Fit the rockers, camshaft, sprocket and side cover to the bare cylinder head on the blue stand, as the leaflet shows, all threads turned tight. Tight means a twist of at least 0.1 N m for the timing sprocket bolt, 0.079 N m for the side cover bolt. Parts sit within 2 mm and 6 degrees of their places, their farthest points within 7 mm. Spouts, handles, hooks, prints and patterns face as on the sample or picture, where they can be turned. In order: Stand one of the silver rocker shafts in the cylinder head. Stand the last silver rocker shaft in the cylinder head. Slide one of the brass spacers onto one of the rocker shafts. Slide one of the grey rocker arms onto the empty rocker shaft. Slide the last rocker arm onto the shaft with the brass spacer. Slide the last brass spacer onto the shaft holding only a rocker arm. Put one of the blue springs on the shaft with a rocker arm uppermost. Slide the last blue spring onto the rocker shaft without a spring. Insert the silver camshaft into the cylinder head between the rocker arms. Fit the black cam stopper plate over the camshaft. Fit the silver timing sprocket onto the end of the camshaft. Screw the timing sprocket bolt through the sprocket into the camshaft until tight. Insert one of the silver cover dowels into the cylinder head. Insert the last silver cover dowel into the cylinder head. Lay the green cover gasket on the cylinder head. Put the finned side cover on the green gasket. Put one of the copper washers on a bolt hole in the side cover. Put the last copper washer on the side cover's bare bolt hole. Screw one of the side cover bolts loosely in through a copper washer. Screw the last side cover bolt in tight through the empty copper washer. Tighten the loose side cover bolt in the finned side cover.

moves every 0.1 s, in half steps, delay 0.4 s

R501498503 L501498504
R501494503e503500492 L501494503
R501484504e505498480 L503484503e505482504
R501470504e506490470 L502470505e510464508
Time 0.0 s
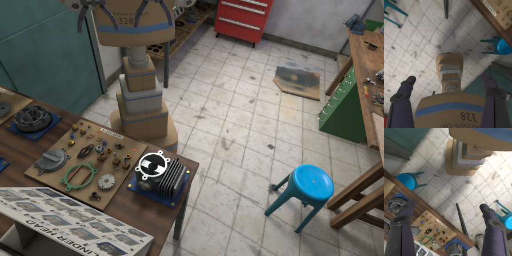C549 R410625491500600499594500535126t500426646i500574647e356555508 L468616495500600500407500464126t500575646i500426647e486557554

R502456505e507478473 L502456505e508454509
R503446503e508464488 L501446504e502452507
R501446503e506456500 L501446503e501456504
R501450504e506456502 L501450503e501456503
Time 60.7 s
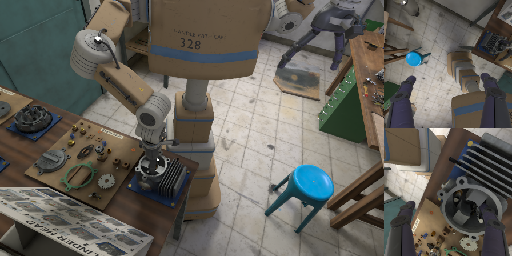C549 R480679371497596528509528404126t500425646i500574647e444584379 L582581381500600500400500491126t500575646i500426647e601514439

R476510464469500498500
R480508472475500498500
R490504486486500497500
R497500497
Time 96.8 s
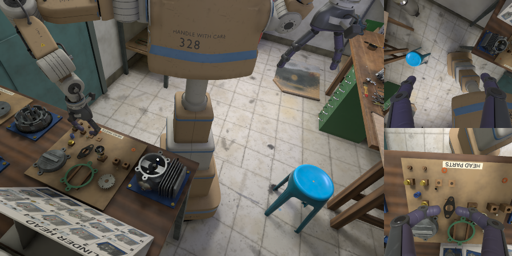C549 R411682395500600500593500463025t500479631i500521631e381584429 L582581381500600500400500491126t500575646i500426647e601514439

R489524507
R502514501
hold
hold
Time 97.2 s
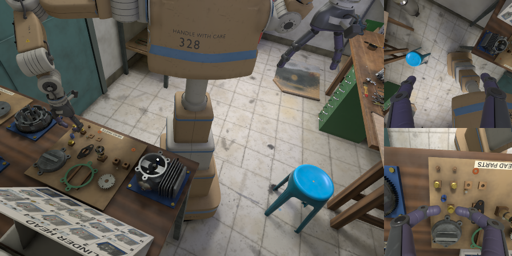C549 R394688402501600499593499464025t500479631i500521631e378586443 L582581381500600500400500491126t500575646i500426647e601514438

hold
hold
hold
R504496501
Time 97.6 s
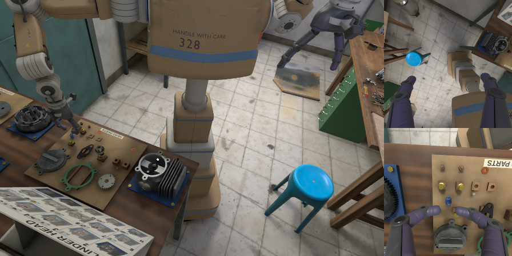C549 R392691402500600500593500464025t500479631i500521631e378586442 L582581381500600500400500491126t500575646i500426647e601514438

hold
R504496501
hold
hold
R503510503
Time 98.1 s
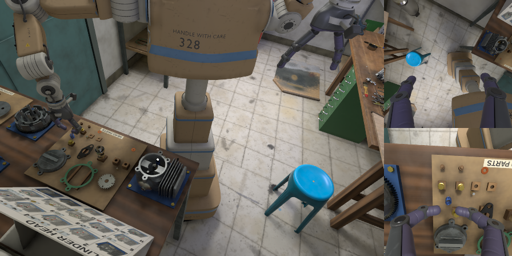C549 R392691402500600499593500464025t500479631i500521631e378586442 L582581381500600500400500491126t500575646i500426647e601514438

R503524503
R503528503
R503524503
R501514503
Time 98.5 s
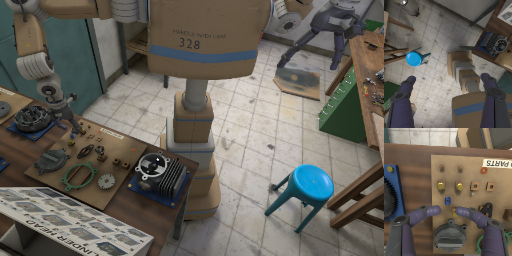C549 R393691402500600499593500464025t500479631i500521631e378586441 L582581381500600500400500491126t500575646i500426647e601514438

R501502503
hold
hold
Rt500507500i500495500
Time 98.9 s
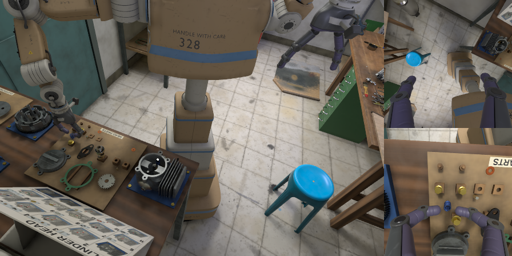C549 R393697402500600500593500463025t500479631i500521631e379587438 L582581381500600500400500491126t500575646i500426647e601514438

hold
Ri500495500
Rt500503500i500495500
Ri500495500
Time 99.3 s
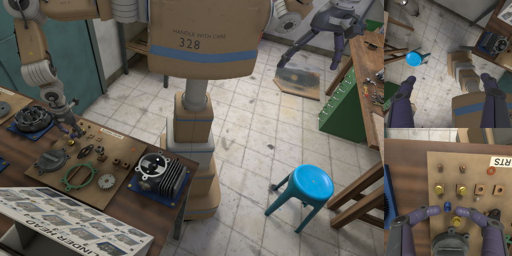C549 R393698402500600499593500464025t500479631i500520631e379587437 L582581381500600500400500491126t500575646i500426647e601514438

Rt500503500i500495500
Rt500504500i500498500
Rt500501498i500496498
Rt500502497i500494496
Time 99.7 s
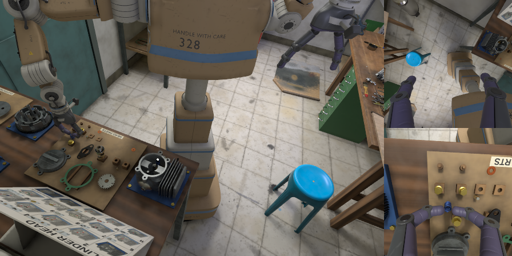C549 R393698402500600499593500464011t500486631i500514631e379587437 L582581381500600500400500491126t500575646i500426647e601514438

Rt500503497i500492496
hold
Rt500505498i500492497
Ri500491496
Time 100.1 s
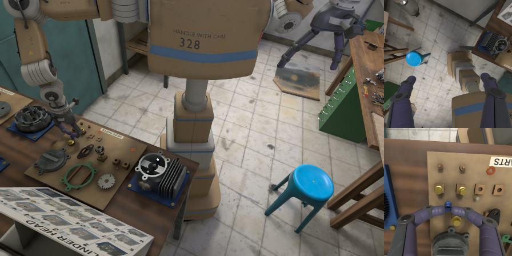C549 R393698402500600499593500463009t500488631i500513631e379587437 L582581381500600500400500491126t500575646i500426647e601514438

R501494503t500506497i500490495
R504482501
R510466497t500507496i500489494
R533452484
R558446471500502500500t500509495i500488493
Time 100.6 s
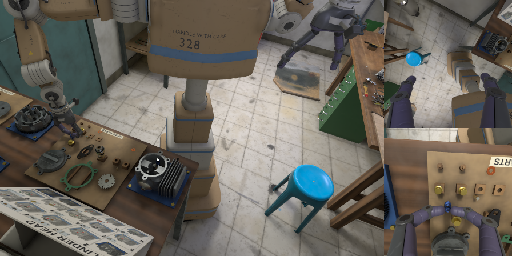C549 R393698402500600499593500464009t500487630i500512631e379587437 L582581381500600500400500491126t500575646i500426647e601514438

R578448459
R588450454
R590452453
R590454453
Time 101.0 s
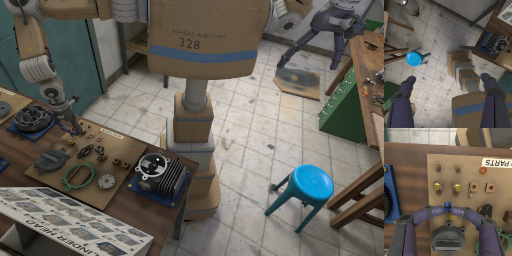C549 R396692401500600499593500464009t500486631i500512631e378586439 L582581381500600500400500491126t500575646i500426647e601514438

R593458452
R595466450
R598472449
R599478447
